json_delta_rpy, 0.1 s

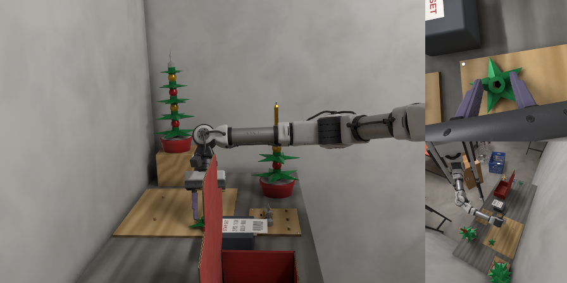R 788 226 34, -36 35 -86, 69 72 0, 44. Base. Camera -64 919 512, 74 -63 -24, -66 -75 -4

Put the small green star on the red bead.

{}
